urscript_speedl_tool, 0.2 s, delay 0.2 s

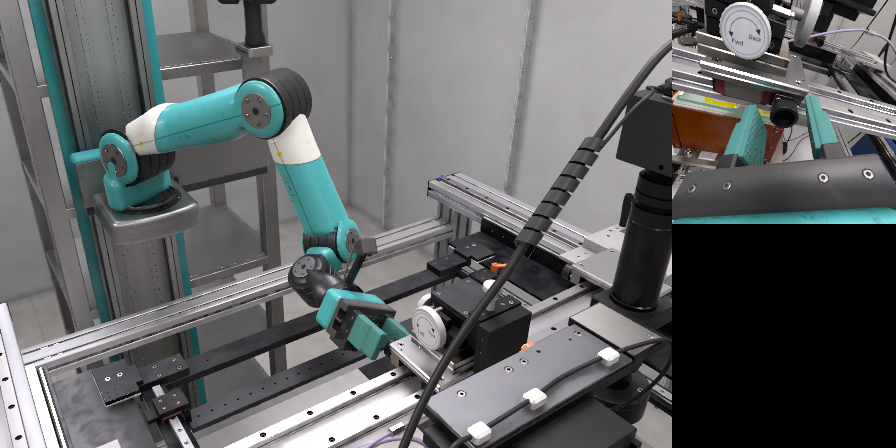R 65 514 644, 54 0 -84, -75 -46 -48, 42. Camera 1726, 0 46 89, 100 1 0

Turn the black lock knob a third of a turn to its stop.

speedl(in_tool([0.003, 0.000, 0.004, 0.00, 0.00, 0.00]), a=5)
rq_move(199)
